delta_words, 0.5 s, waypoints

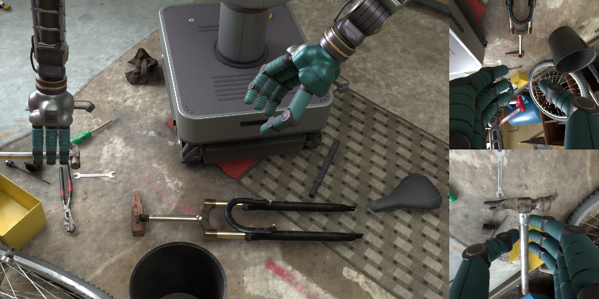R -458 1209 974, -13 96 -26, 24 -22 -94, 16, tips 0 -24 231, 37 20 234, 0 20 234, -37 21 234. L 169 900 888, -56 81 -14, 9 -11 -99, 70, tips 0 50 232, 37 -48 235, 0 -48 235, -37 -47 234. Camera 1402, 5 76 65, 100 -7 0

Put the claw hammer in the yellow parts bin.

R left 44 down 5 near 45 tipaway 3 ccw 12 tipleft 4 close 15t500516493i500489495m500491497r500490496 L right 0 open 1t500500500i500500500m500500500r500500500
